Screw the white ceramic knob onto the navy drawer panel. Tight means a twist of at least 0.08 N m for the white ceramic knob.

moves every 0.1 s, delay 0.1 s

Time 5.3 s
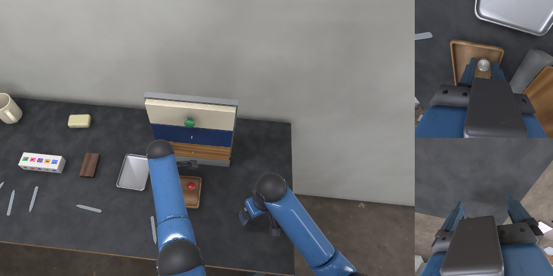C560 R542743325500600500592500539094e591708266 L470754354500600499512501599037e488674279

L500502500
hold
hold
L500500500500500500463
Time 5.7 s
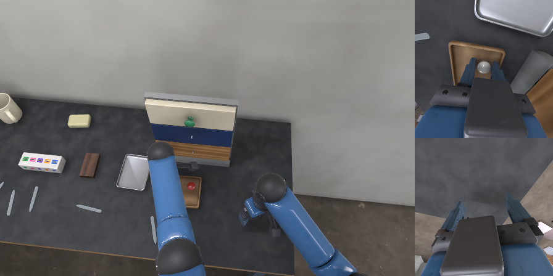C560 R542743324500600500592500539094e591708266 L470755354500600500512500599037e488673280

hold
hold
hold
hold
hold
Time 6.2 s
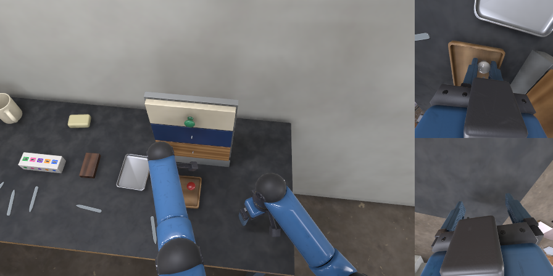C560 R542743324500600500592500539094e591708266 L470755354500600500512500599028e488673280

L500497500
L501487500502499500500
L502477500505497499500
L504472500509493498500
L505470500512490498500
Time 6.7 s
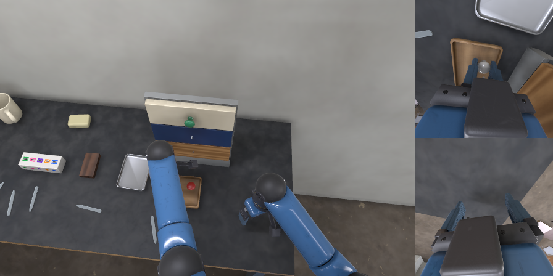C560 R542743325500600500592500539094e591708266 L470750354501600504509496599028e489679275

L506474499514489497500
L506478500514489496500
L506481501514489495500
L507481502514490495500
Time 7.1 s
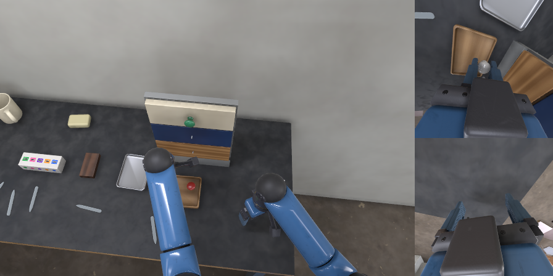C560 R542743324500600500592500539094e591708266 L473738354503597524493476597028e491690263

L508482501514490494500
L508482500514490494500
L508482500514490494500
L508483501514490493500
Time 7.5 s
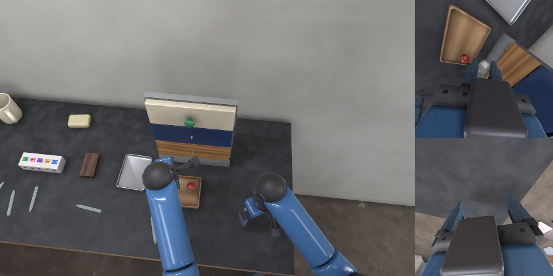C560 R542743324500600500592500539094e591708266 L476730355505589545475458587028e493697253

L508484501514491492500
L509484501514492491500
L509484502514492491500
L508485502514492491500
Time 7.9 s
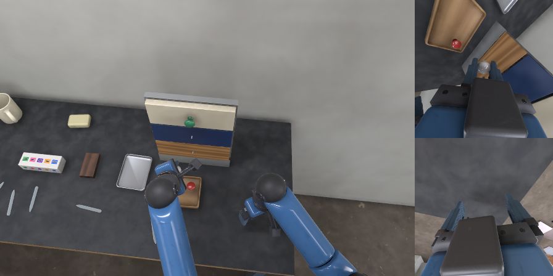C560 R542743324500600500592500539094e591708266 L480723355508577564458445572028e495702244

L509486502514492490500
L509486502514493490500
L508487503514494490500
L508488504514494489500
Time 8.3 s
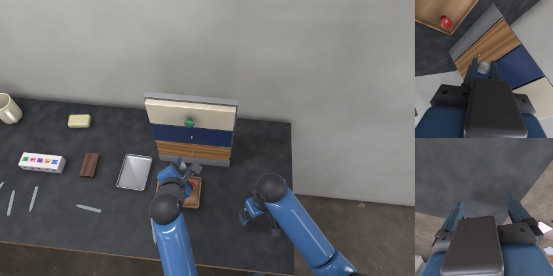C560 R542743324500600500592500539094e591708266 L483716356509560579441439553028e498706236

L508488504514494489500
L507489504514495489500
L506490505514496488500
L506491507513496488500
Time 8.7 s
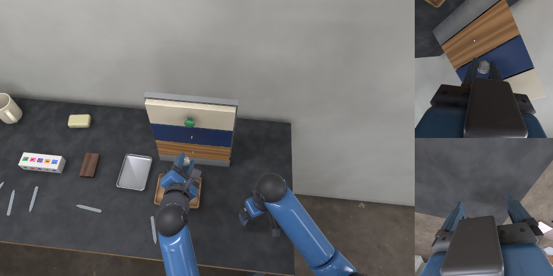C560 R542743324500600500592500539094e591708266 L487711358510540591427441534028e500708230

L506492508513497488500
L506492508514498488500
L504492509514498488500
L503494510513498488500
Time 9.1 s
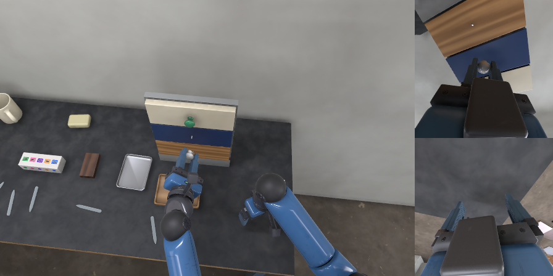C560 R542743324500600500592500539094e591708266 L490707361511519598415450519028e501708227

L502496508510499490500
L501497506507500493500
L501498503504500497500
hold
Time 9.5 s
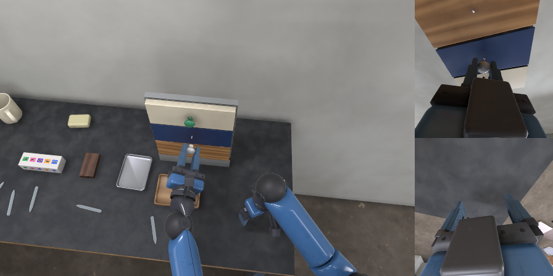C560 R542743324500600500592500539094e591708266 L490705365511501599408462511028e501708229

hold
hold
L500500505
L500499509500501499500
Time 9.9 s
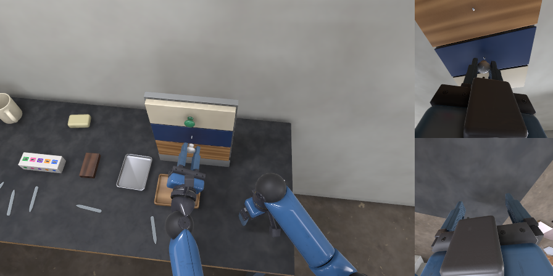C560 R542743324500600500592500539094e591708266 L490705365511500599408462510028e501708229

L500499510
L500500508
L501500506
L500499505
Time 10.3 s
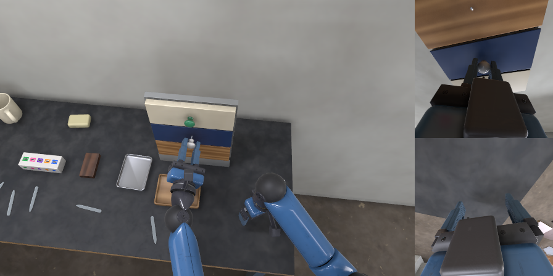C560 R542743325500600500592500539094e591708266 L491705370512500599408463511028e500707233

L500499504
L500499503
L500500501
L500500501501500504500
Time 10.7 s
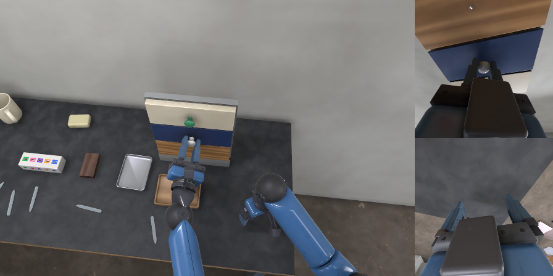C560 R542743324500600500592500539094e591708266 L491705371512500599408463511028e500706234

L500500501503500523500
L500500501505500542500
L500500501506500551500
L500500501506500553500
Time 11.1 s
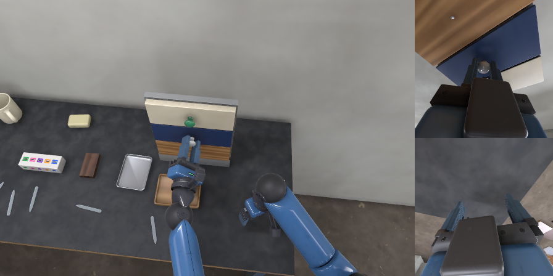C560 R542743324500600500592500539094e591708266 L491705371512500599432427508028e500706234

L500500501507500553500
L500499501507500553500
L500499501507500553500
L500499501507500553500
